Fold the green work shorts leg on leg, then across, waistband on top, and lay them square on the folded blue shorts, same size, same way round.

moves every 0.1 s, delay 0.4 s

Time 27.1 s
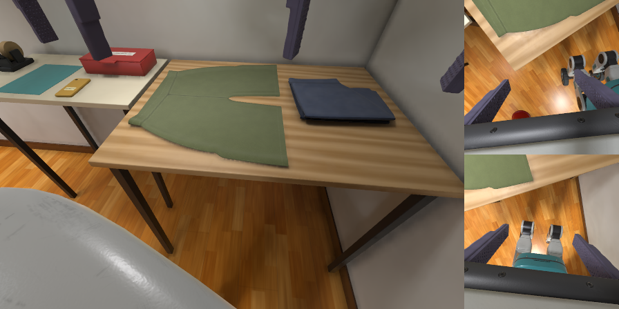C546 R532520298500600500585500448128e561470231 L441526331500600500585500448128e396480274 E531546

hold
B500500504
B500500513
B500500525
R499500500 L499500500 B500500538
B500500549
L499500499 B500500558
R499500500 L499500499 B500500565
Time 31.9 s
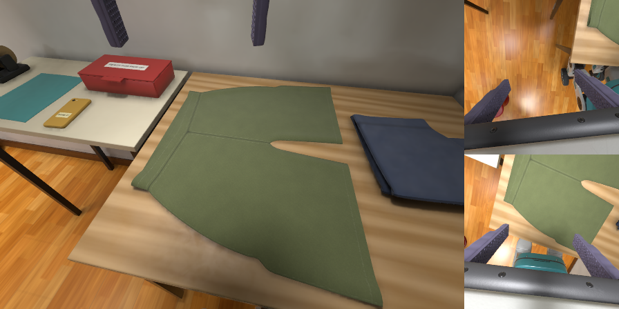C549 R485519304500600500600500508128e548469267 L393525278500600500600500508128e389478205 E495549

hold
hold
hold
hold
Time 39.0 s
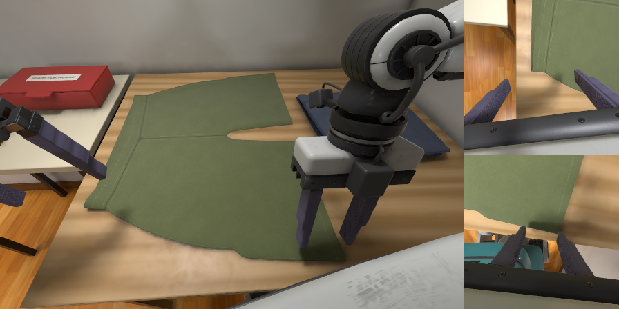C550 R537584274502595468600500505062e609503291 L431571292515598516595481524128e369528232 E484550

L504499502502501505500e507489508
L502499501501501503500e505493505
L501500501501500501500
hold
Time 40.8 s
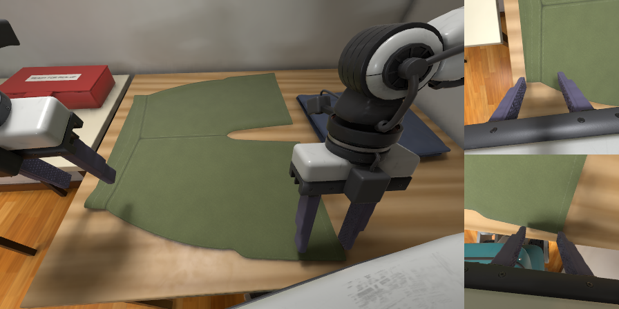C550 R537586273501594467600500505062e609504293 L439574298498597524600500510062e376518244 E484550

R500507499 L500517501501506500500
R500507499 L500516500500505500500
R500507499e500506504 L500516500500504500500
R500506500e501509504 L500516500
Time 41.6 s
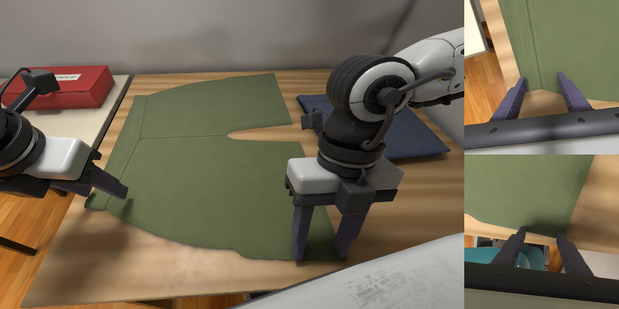C550 R536591272502593464600500505062e607506296 L439587299502597524600500492062e374526243 E484550

hold
hold
hold
R500503500499500500493 L500503500499501499493
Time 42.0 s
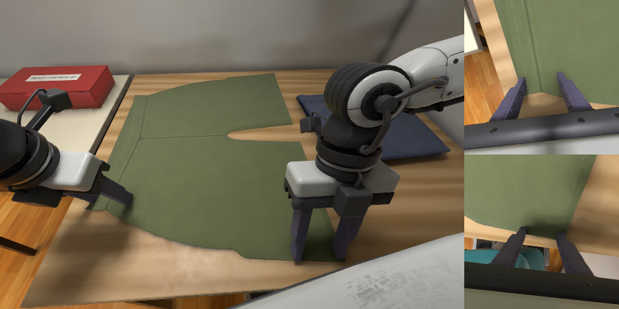C550 R537593272502594465600500505062e607509297 L439594299502597525600500491062e373528243 E484550

hold
L500503500500500500500
R500503500500500500504 L500503500500500500504
hold
hold
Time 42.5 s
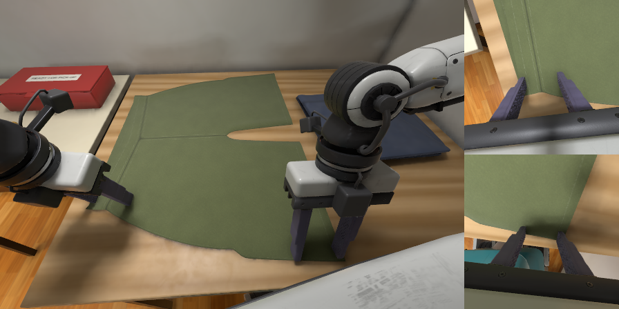C550 R536593272502594465600500505062e607509297 L439594299502597525600501491062e373529243 E484550

R500503500500499500493 L501503500499500500494
R499503500 L502503500
R497503500500500500490 L504503500500500499490
R496503499 L504503499500500499492
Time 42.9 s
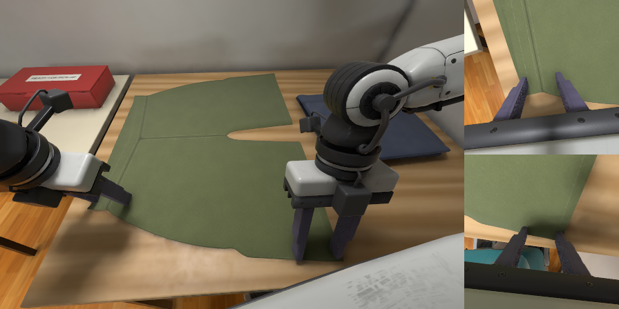C550 R536593272502593464600500505056e607509297 L439594299502597525600501491056e373528243 E484550

R496503499 L504503499500500500490
R496503500 L504503499
R496503500 L504503499499500499495
R496503500500500500490 L505503499
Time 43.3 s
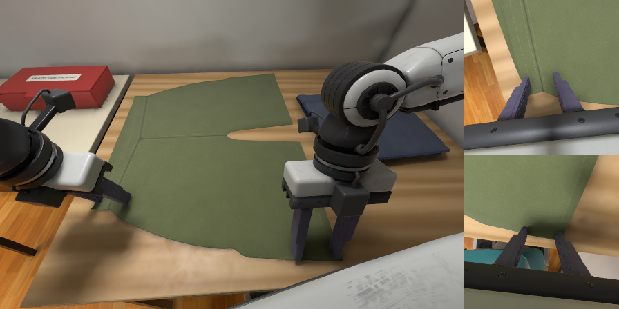C550 R536593272502593464600500505056e606509297 L440594299502597525600500491043e374528244 E484550

R496503499500500500490 L505503499499500499493
R496503499500500500490 L504503499
R497503499500500500490 L504503499499500500494e501498503
R496503500500500500490 L505503499e502496504
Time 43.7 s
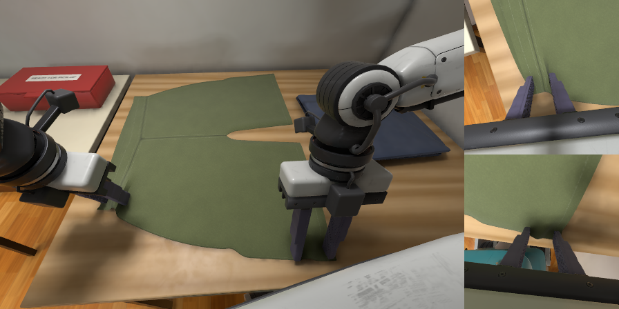C550 R534593272502593464600500505045e605508298 L441594299502597525600501491032e374528245 E484550

R497503500500500500490 L505503499500500499493
R496503499500500501490 L504503499500500499500
R496503499500500500491 L504503498499500500493
R496503499499500500492 L504503498499500500493
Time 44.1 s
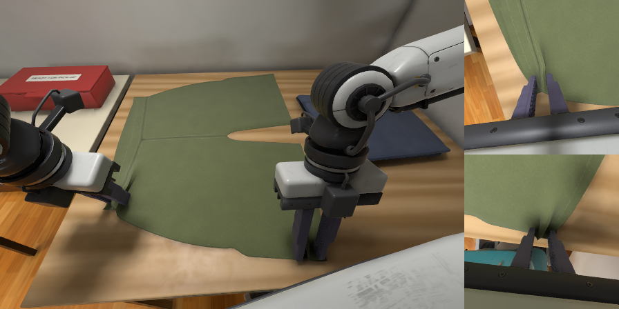C550 R533593272502593465600499505025e603507300 L443594299501597524600501491020e375528247 E484550

R497503500499500500495 L504503499
R497503499 L504503499
R498503499500500500500 L504503499
R498503499
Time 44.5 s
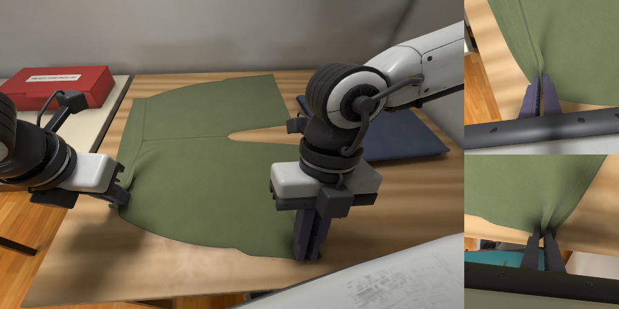C550 R531593272502594465600499505008e601507301 L444594299501597525600501491007e376527248 E484550

R499503499
R500503499500500500490
hold
hold
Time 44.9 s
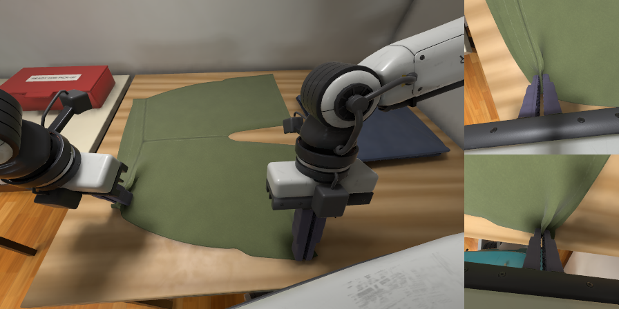C550 R530593272502593464600499505005e599507302 L445594299501597525600501491007e377527249 E484550

R500497502 L500499501
R500491506501500500500 L500494503
R499487508 L500491505
R499485509501500500500 L501490506
R499483511502500500500e502491494 L500489507501499500500
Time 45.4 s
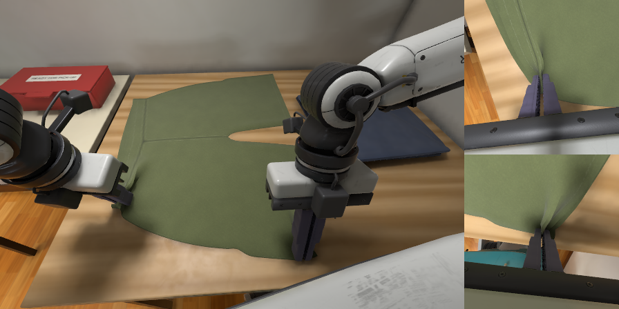C550 R530593271502593465600500505004e599506302 L445594299501597525600501491007e377527249 E484550

R500482513502500500500e503490493 L499488508
R499481514502500500500 L499488509
R499481516503500500500 L499489510501499500500
R499481518504500500500 L500488510
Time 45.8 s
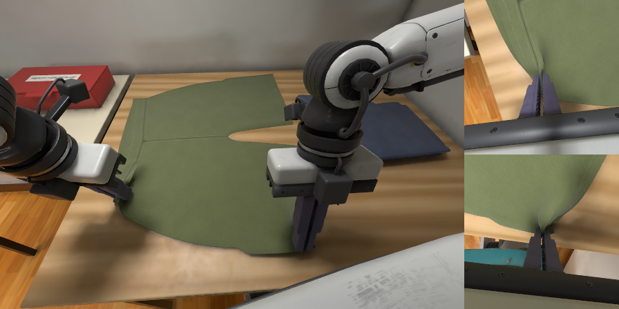C550 R530588275502594466600500505004e601505300 L446590300502597524600500491006e378525250 E484550

R499481519503500500500 L500487511501499500500
R499481519503500500500 L499487512501499500500
R498481520504500500500 L499488512501499500500
R498480520504500500500e496490496 L499488511501499500500
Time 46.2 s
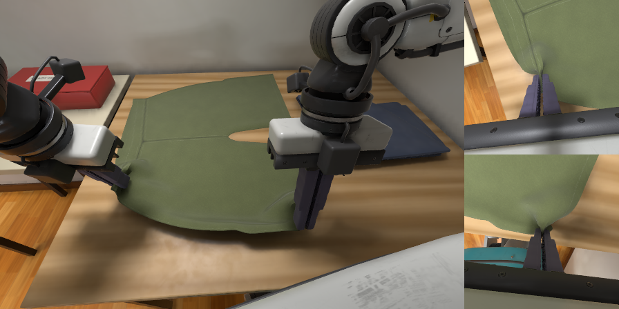C550 R529580281502595470600500505004e602502297 L445585304501597525600500492006e378523251 E484550

R499480519503500500500 L499488512501499500500
R499481519503500500500 L499487512501499500500
R499481520504500499500 L499487512501499500500
R499481520504500499500 L499488512501499500500
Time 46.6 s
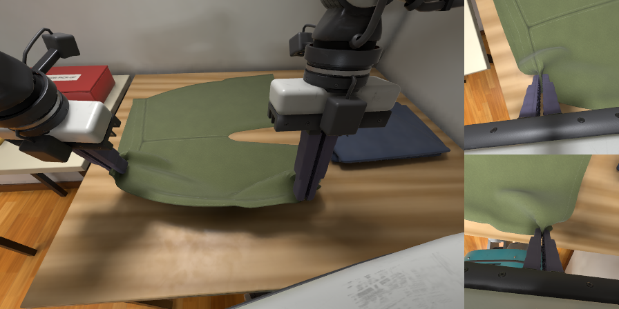C550 R529571290501597475600500505004e602500296 L445579309501596526600500494006e380521253 E484550

R498481519504500500500 L499488511501499500500
R498481519504500500500 L500488511501499501500
R499481520504500500500e494492498 L500488512501499501500
R499481520503500500500e494492498 L499488512501499500500
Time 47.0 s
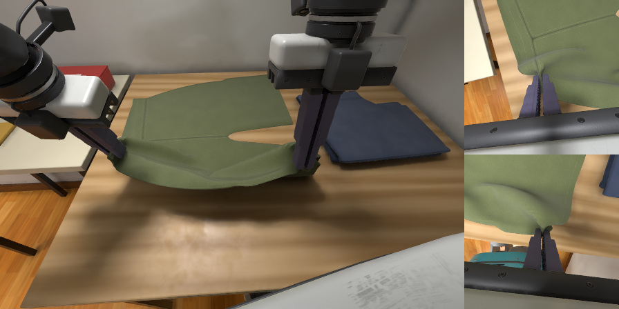C550 R528562298501598479600500505004e600496294 L445574315501596527600500495006e382519255 E484550

R498481519503500500500e493493499 L499488512501499500500
R498482519504500500500e493493499 L499488512501499500500
R499482520504500500500 L500488511501499500500
R499482520504500500500 L500489511502499500500
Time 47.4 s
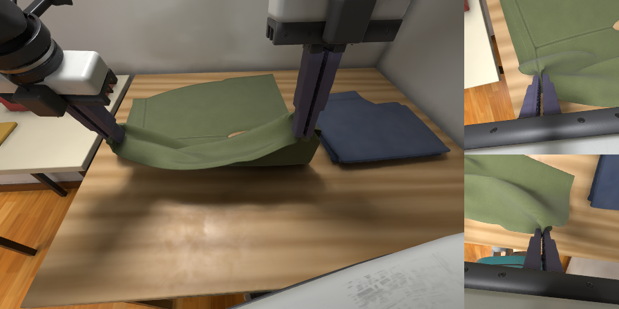C550 R528553307501599485600500505004e598493294 L445568320500596528600501497006e385517257 E484550

R499483519504500500500 L499489512
R499483519504500500500 L499489512501499500500e506492503
R498484520504500500500 L499490511501499500500
R498484520504500500500 L499490511501499500500
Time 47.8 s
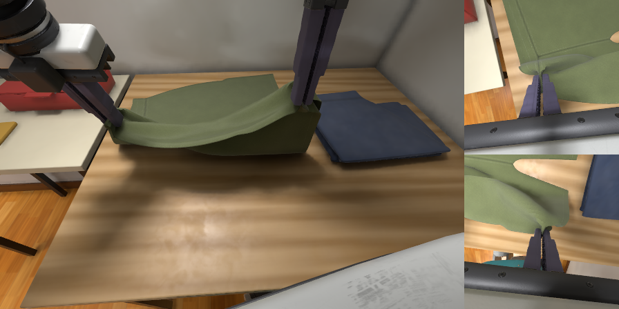C550 R527545316501599490600500506004e595490294 L444563325500596529600501498006e387514259 E484550

R498485519503500500500 L499490512501499500500
R499486519503501500500 L500491512501499500500
R499488520504501500500e491494499 L499492512501499500500
R499489519504500500500 L499492512501499500500
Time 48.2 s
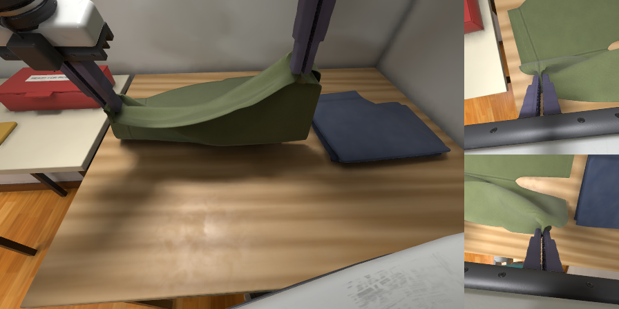C550 R527537325501600495600500506004e591488295 L444558330500595531600501500006e390512261 E484550

R499490519504500500500 L499493511502499501500
R499493518504500500500 L500495511
R499495517504500500500 L500497510501499500500
R499497514503500500500 L499498508
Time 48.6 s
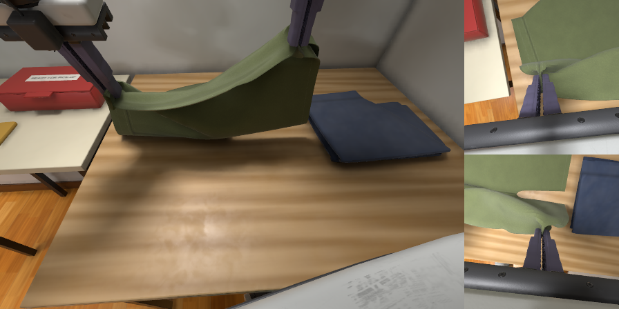C550 R526531332500600499600500505004e586486295 L444555335499595531600500501006e393510263 E484550

R499499510502500500500 L499499506
L500500503
R500500502
hold
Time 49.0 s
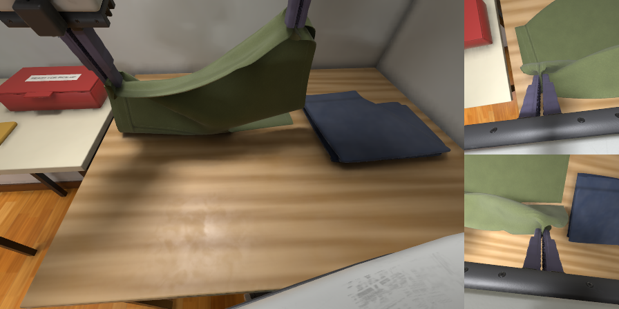C550 R526527341500600505600500505004e583486296 L444552340498594533600501503006e396509265 E484550

hold
hold
hold
hold
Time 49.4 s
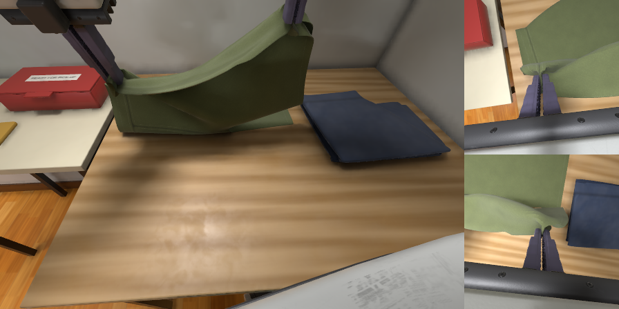C550 R525527344500600507600500505004e582486297 L444552342498594533600501503006e396509266 E484550

hold
hold
hold
hold
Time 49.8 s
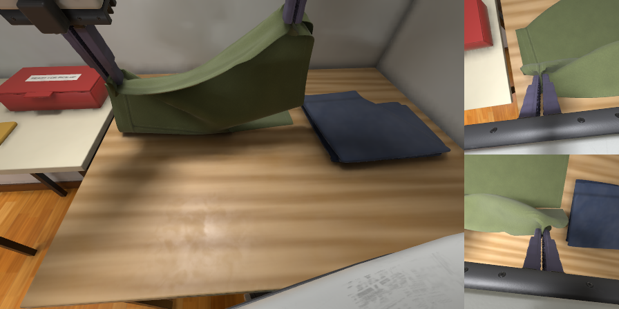C550 R525527344500600507600500505004e582486297 L444552342498594533600501503006e396509266 E484550

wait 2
R500502504501500500500 L500501502
R499505508502500500500 L500503505500499500500
R499508511502500500500 L500505507
R499509512503500500500 L500506507501499500500
R499510514503500500500 L500506508
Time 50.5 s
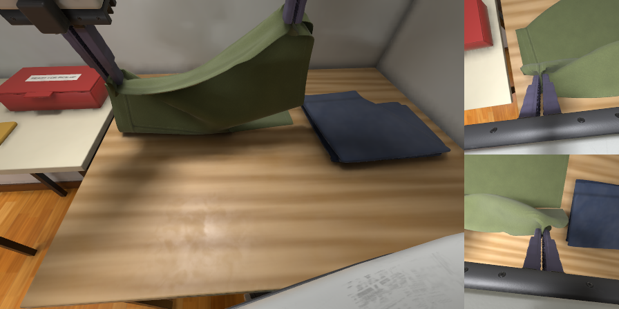C550 R525527344500600507600500505004e582486297 L444552342498594533600501503006e396509266 E484550

R499511516503500500500 L500507508501499500500
R499514518504500500500e499503503 L500508510501499500500
R498515519505500501500e500503503 L499509511501499500500
R498515520505500501500 L499509511501499500500
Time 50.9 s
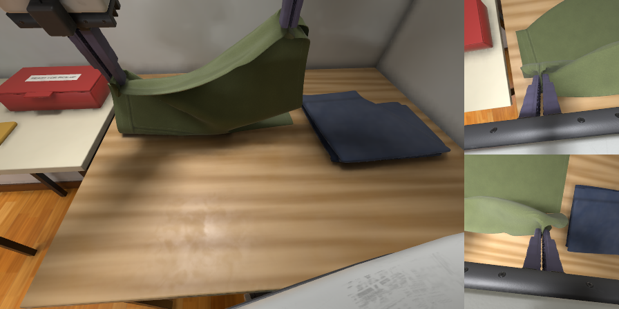C550 R525530348500600509600499505004e581487298 L444553344498594533600501504006e397510267 E484550

R499517521504501500500 L499510511501499500500
R499519522504501500500 L500511512502499500500
R498520522504500500500 L499512513
R498521522504500500500 L499513512501499500500
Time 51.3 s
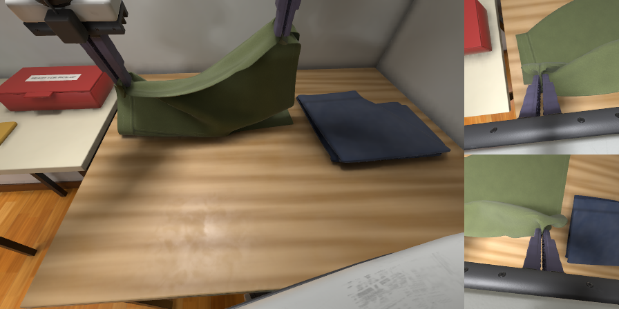C550 R524536356500599515600499506004e581489300 L443557349498594535600500506006e399512269 E484550

R498522522504500501500 L499513513501499500500
R498523523504500501500 L499513513501499500500e506503505
R499523524505500500500 L499513513501499500500
R498523523505500500500 L500513513
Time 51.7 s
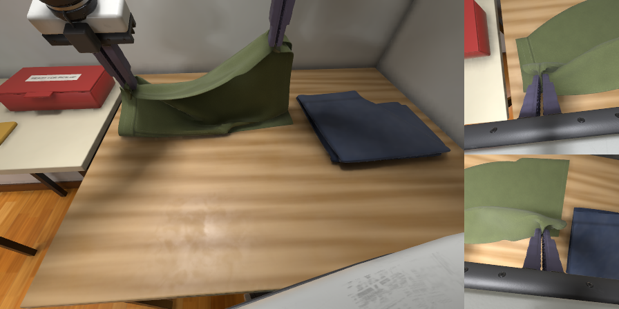C550 R524544365500598520600499505004e580493303 L443561353497593536600500507006e401515271 E484550

R498523523504500500500 L500514513501499500500
R499523523504500500500 L499514513502499500500
R499522523505500501500e495509506 L499513513
R499521523505500501500 L499512512501499500500
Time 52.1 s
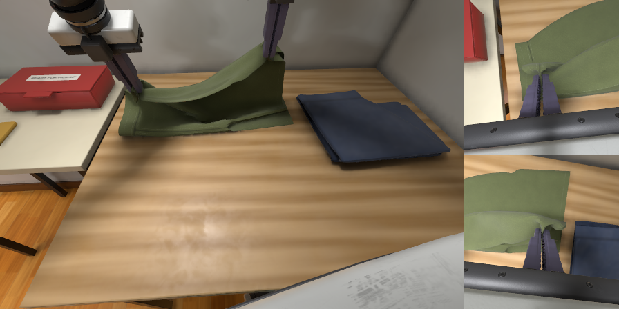C550 R523555376499596526600499505004e578498307 L443568360497593537600500509006e403517273 E484550

R498520522504500500500 L499512512
R498519522504500500500 L499512513501499501500
R499518521505500500500 L499511513
R499517519505500500500 L500510511501499500500
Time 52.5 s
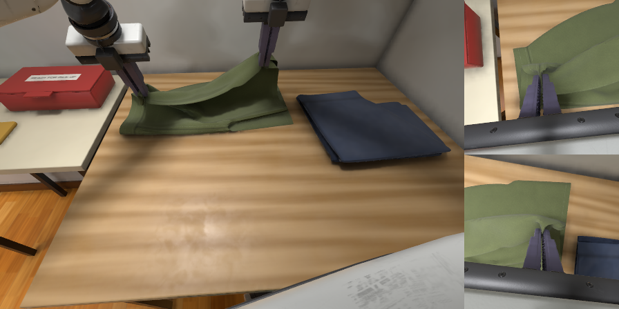C550 R523565386499595532600500505004e575503310 L443574366496592538600500509006e406521276 E484550

R498516518504500500500 L499509510
R498515518503500501500 L499508510501499500500
R499514517503500501500 L499508510501499500500
R499512514503500500500 L499507508501499500500
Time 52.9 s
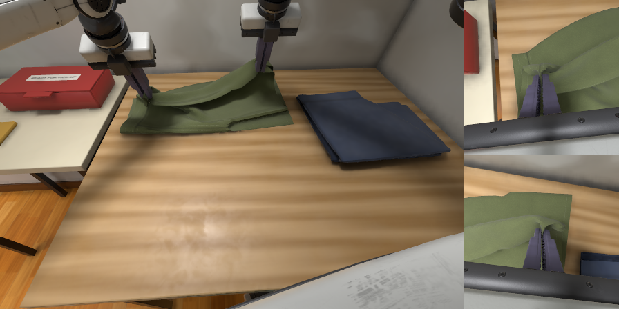C550 R522574396499593538600499505004e571509313 L442580371495592539599500511006e410524279 E484550

R499510513503500500500 L500506507
R500509511503501500500 L500505507
R499507509 L500504505
R500504505501500500500 L500502502501499500500
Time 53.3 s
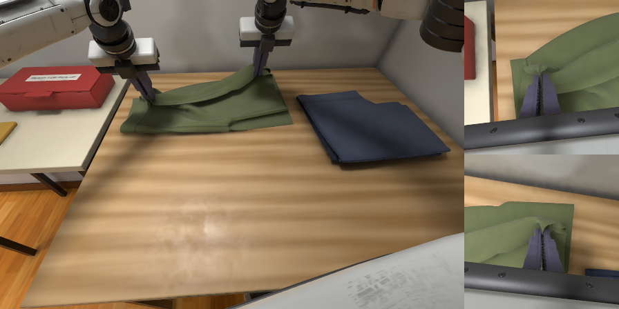C550 R521581404498591542600500505004e568514316 L442584376495592540599500513006e414526281 E484550

hold
hold
hold
R500500500
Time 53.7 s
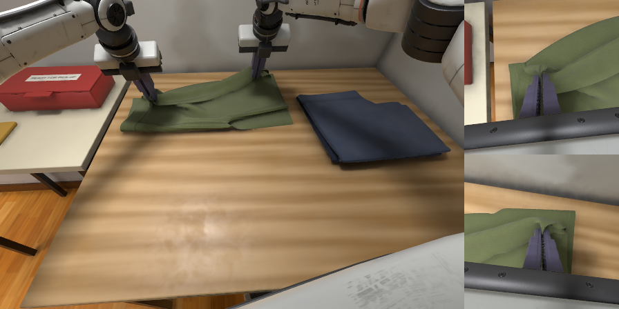C550 R521585408498589545600500505004e565518317 L442586378495592540599500513006e417528282 E484550

hold
L500500501
hold
L500500501
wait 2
